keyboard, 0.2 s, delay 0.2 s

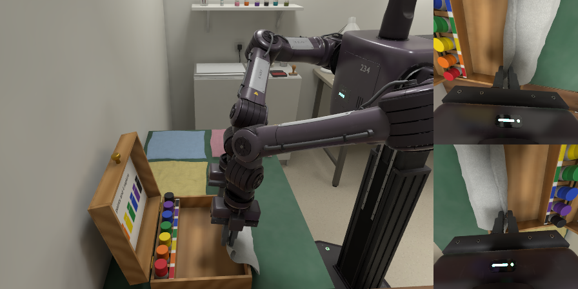R 21 588 680, -16 99 -1, -99 -16 -6, 8. L 30 588 538, -16 99 -1, 99 16 6, 9. Base. Camera 681, 0 50 87, 100 -1 0

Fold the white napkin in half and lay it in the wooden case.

R> a6 f5 s1 j1 L> a6 f5 j1 x1
